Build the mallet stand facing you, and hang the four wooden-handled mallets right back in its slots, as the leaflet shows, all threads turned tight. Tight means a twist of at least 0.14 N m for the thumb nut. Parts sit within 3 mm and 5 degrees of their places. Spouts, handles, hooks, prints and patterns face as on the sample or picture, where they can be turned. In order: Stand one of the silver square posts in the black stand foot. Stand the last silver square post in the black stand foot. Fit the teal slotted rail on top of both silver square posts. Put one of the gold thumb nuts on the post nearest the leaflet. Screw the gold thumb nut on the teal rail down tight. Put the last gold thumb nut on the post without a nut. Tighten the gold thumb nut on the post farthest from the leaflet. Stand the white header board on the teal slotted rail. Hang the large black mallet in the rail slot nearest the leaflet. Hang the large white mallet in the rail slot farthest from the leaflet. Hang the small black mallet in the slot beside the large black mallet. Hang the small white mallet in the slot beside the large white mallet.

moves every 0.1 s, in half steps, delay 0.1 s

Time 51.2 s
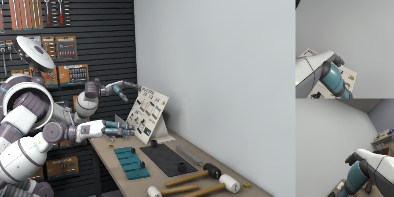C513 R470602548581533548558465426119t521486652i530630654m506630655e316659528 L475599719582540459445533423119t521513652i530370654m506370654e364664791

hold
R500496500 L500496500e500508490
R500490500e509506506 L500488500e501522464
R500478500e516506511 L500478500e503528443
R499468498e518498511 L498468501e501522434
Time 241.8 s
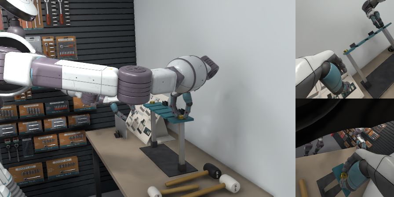C513 R537602604499600501419499559023t522536653i530579655m505579654e487549511 L468625698556583506418556489034t521469653i529415654m506415654e328549749

R499500498497500500500t500507499i500497499m500499500
Rt501510498i500496498m500499499
R500500500497522500500t500506498i500497499e497494475
R500500500500552500500t500506499i500495499m500498500
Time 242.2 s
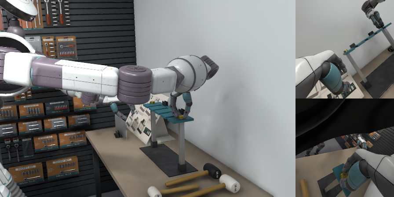C513 R537602604500600499422500562020t522537653i530578654m505577654e487548510 L468626698556583506418556489034t521469653i529415654m506415654e328549749

R499500498500584500500e477500405
R496500498500602500500t501507499e469492388
R497498500502604499500t502510498i500494499e471456390
R498500501503596498500t502510497i499493498m501497499e475426406
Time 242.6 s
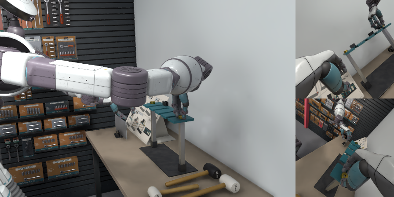C513 R537602604499600498465502594019t521538653i530578655m505577654e484547497 L468625697556583506418556490034t521469653i529415654m506415654e328549749

R498500501503588498500t502512497i499492498e480402430
R498500501502578499500t502512496i499491497m501496498e483412453
R499500498502568499500m500496498
R499500498502564499500
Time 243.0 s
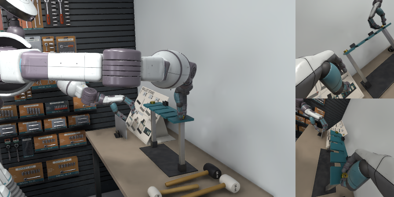C513 R537602604499600499527501596018t521539653i530577654m506577654e480529482 L468625698556583506418556489034t521469653i529415654m506415654e328549749

R499500498500562497500t503513497e494454489
R500500500499562498500
R500500500499564498500e502466509
R500500500499566498500
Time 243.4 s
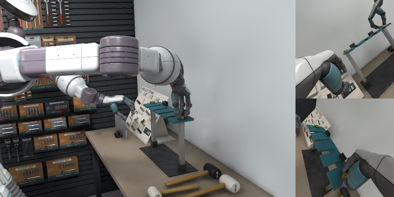C513 R536602604499600500565501576017t522539653i530577654m506576654e479522481 L468625698556583506418556489034t521469653i529415654m506415654e328549749

R501500502499568498500
R501502502499574498500e515500534
R501500502499584498500
R500500503499594498500e526496568
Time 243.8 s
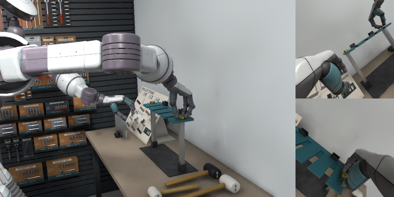C513 R537602605499600500594501534017t523539653i530578654m506576654e481521487 L468625697556583506418556490034t521469653i529415654m506415654e328549749

R501500502499606498500
R501500502496614498500e533498612
R501502502494620499500
R501500502494614499500t500507498i500495498m500498499e526510620
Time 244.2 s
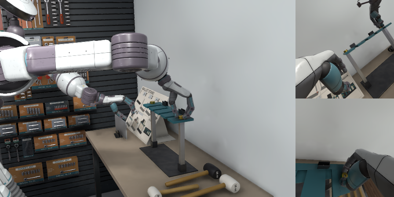C513 R537602605500600501592501460017t523539653i530577654m506576654e487522505 L468625698556583506418556489034t521469653i529415654m506415654e328549749

R501500502496600501500t500501500i500499500m500499500
R498500501496572501500t500499500i500501500m500501500
R498500501498538501500m500501500
R498500501498512501500t500499500i500501500m500502500
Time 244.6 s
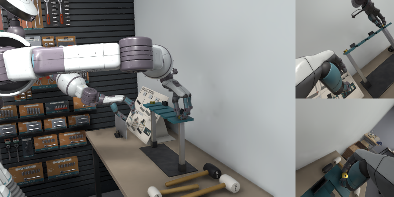C513 R537602605500600500560500420021t522537653i530579655m505577654e490525520 L468625698556583506418556489034t521469653i529415654m506415654e328549749

Ri500501500
Rt501496500i500505500m500505500
Rt500494500i500508500m500506500
Ri500506500m500506500
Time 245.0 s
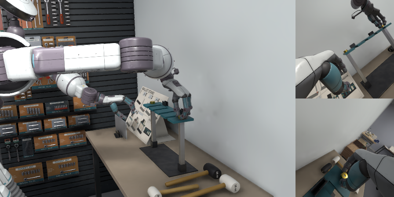C513 R537602605500600500559500419026t522535653i530582655m505580654e490525520 L468625698556583506418556490034t521469653i529415654m506415654e328549749

Rt499497500i500502500
hold
R500500500500482500500e498488487
R500500500500456500500
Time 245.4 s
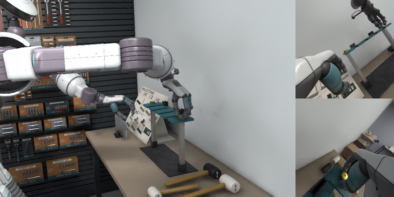C513 R537602605500600500562500422034t522531653i530586655m505585654e490525520 L468625698556583506418556489034t521469653i529415654m506415654e328549749

R499498498500428500500e490478433
R498500497501408502500
R498500497503394500500e477484392
R498498497504390502500
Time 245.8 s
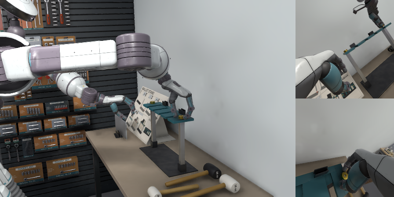C513 R537602605500600499595500469034t522531653i530585655m505585654e487521505 L468625698556583506418556490034t521469653i529415654m506415654e328549749

R498498497504392502500e467494392
R498502497504394502500
R500500497504402499500e470490423
R500500497504416502500
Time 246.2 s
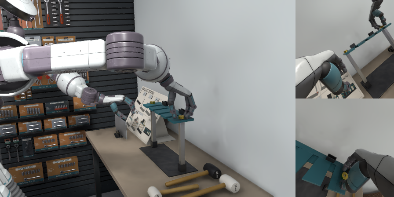C513 R536602605500600498592501539034t522531653i530585655m505585654e481520487 L468625698556583506418556490034t521469653i529415654m506415654e328549749

R502496499504426502500e484488465
R502500499504430502500
R502500499504434502500
R503500498504438502500
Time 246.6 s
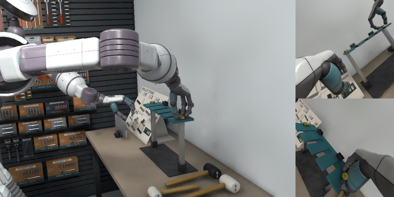C513 R536602605500600499562501578034t522531653i530585655m505585654e479519482 L468625698556583506418556489034t521469653i529415654m506415654e328549749

R503498498503440500500
R503500500501438502500e504546502
R501502502501436502500e507576510
R501502502502434503500e509594518
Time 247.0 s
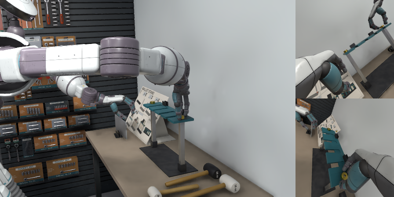C513 R537602605500600499524501597034t522531653i530585655m505585654e480528482 L468625698556583506418556490034t521469653i529415654m506415654e328549749

R502500499501428502500e512604533
R502500499500416503500e517610560
R502504499500404503500e521590586
R503502500500396503500
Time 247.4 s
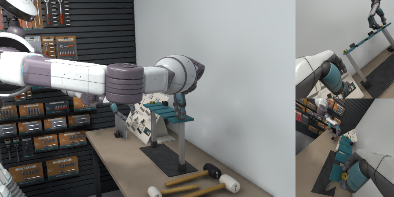C513 R537602604500600500477500597034t522531653i530585655m505585654e481543487 L468626697556583506418556490034t521469653i529415654m506415654e328549749

R502500503500398503500t500504500i500497500m500498500
R500502503497410502500t500506500i500494500m500494500
R500500503497432502500t500506500i500491500m500491500e520490585
R500498500497462500500t500505500i500495500m500496500
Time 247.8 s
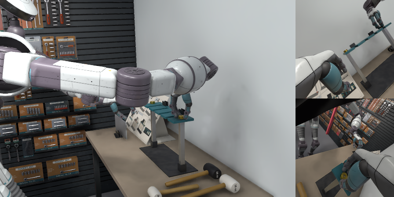C513 R537602604499600501420499560024t522536654i530580655m505580654e487549511 L468626698556583506418556489034t521469653i529415654m506415654e328549749

Rt499500500i500495500m500495500
Rt500504499i500498499m501500500
Rt501509497i500495498m500499499
R500502500498502501500t501513497i500494498m500499499
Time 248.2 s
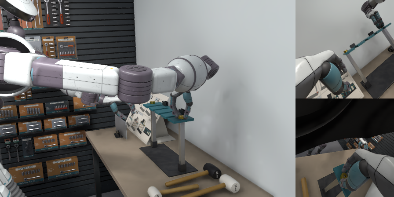C513 R537602604500600500416500555020t521537653i530578654m506577654e488548513 L468625697556583506418556490034t521469653i529415654m506415654e328549749

R501500502498524501500t501511497i499493498m500498499
R500500500497552500500t501511497i499492498m500497499
R499500498499580498500t501512497i499492498e479504408
R496500498500598497500i500491497m500497499
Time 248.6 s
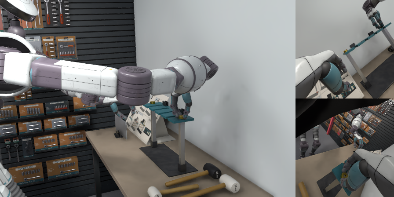C513 R537602604500600498437501577018t521539653i530577654m506576653e486549504 L468626698556583506418556490034t521469653i529415654m506415654e328549749

R497500500502602499500e466492391
R497500500502596499500e469476404
R500500500503588498500
R498502501503582498500t502513497i499492498e477468435
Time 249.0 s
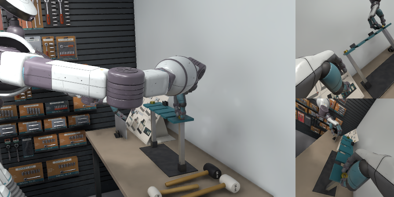C513 R537602604499600498491502600018t521539653i530577654m506576653e482547489 L468625698556583506418556490034t521469653i529415654m506415654e328549749

R498500501503576498500
R499500498502574499500
R500502500502572499500e495468479
R500500500500570497500
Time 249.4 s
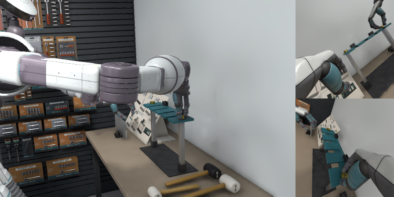C513 R537602604499600500548501588017t521539653i530578654m505577654e478540479 L468625697556583506418556490034t521469653i529415654m506415654e328549749

R500500503499570498500
R498500501499574498500
R501502502499578498500e513500528
R501502502499586498500
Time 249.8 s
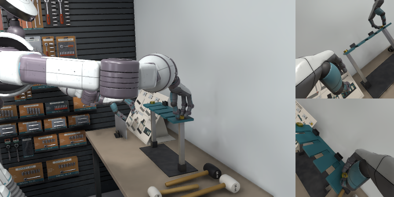C513 R536602605499600501584501554017t521539653i530578655m505577654e479538480 L468625698556583506418556490034t521469653i529415654m506415654e328549749

R501500502496598498500e526502563
R502502503496608498500
R502500503496610498500t503512496i500490497e535508604
R502502503496610498500
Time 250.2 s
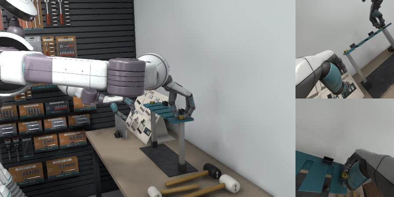C513 R537602605499600502600501496017t521539653i530578655m505577654e483539490 L468625698556583506418556490034t521469653i529415654m506415654e328549749

R501500502494612499500e530512617
R500502503494606499500t501507499i499495499m500498500e525490614
R500500503496592501500t500501500i499500500m500500501e519458600
R500498500496566501500t499500500i500501500m500501500e512450573
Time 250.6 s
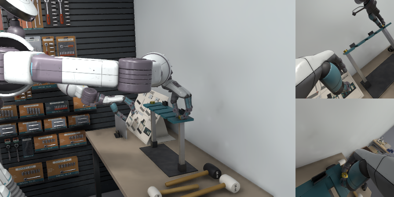C513 R537602605500600502572501430018t522539653i530578655m505577654e488541511 L468625698556583506418556490034t521469653i529415654m506415654e328549749

R500500500496536501500t500499500i500501500
Rt500499500m500501499
Rt500499500i500501500m500501500
Rt500495500i500504500m500505500
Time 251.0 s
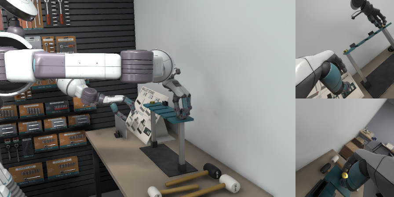C513 R537602605500600500554500416022t521537653i530580655m505578654e490535520 L468625698556583506418556490034t521469653i529415654m506415654e328549749

Rt500492500i500507500m500507501
Rt500494500i500505500
hold
hold
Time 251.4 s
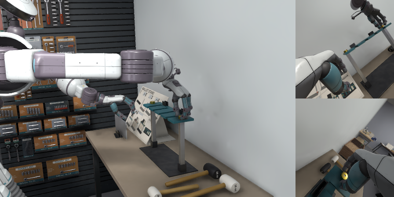C513 R537602605500600500554500416034t521530653i530586655m505585655e490535520 L468625698556583506418556489034t521469653i529415654m506415654e328549749

R500500497500490500500e501480494
R499500498500476500500e500458483
R499498498501450502500
R499496498501420502500e489466428
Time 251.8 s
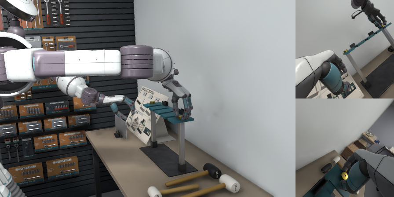C513 R537602605500600500567500426035t521530653i530586655m505585655e490529517 L468625698556583506418556489034t521469653i529415654m506415654e328549749

R499498498501398502500
R498498497503390500500
R498502497504388502500
R499500496504388502500
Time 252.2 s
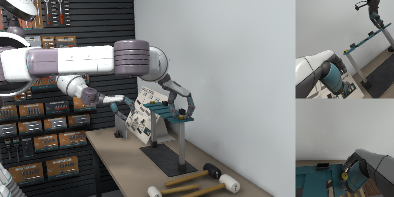C513 R537602605499600499599501489035t521530653i530586655m505585655e486527497 L468625697556583506418556490034t521469653i529415654m506415654e328549749

R500498497503394500500e466502403
R500498497504404499500
R500498500506412501500
R502502499504420502500e483500460
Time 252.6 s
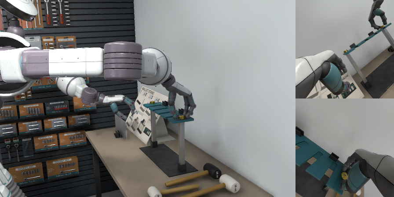C513 R536602605500600498584501554035t521530653i530586655m505585655e480527483 L468625698556583506418556490034t521469653i529415654m506415654e328549749

R503500498504428502500
R503500500504434502500
R503498500504436502500
R503498500501436502500
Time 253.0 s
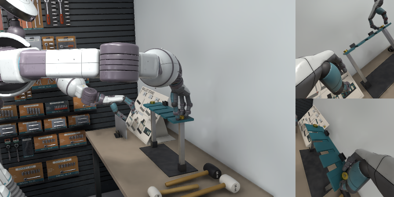C513 R536602605500600499555501584035t521530653i530586655m505585655e479527480 L468625698556583506418556490034t521469653i529415654m506415654e328549749

R503500498501434502500e505542514
R503498500501432502500e507570520
R503500500502426503500e509594536
R500504500500420503500e514606556
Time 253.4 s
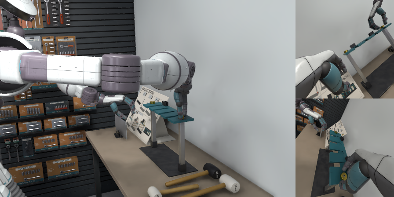C513 R537602604500600499505501600035t521530653i530586655m505585655e480540483 L468626697556583506418556489034t521469653i529415654m506415654e328549749

R503500500501410502500e518584579
R502504499500400503500
R503502500500392503500
R501502502498390501500e535488628
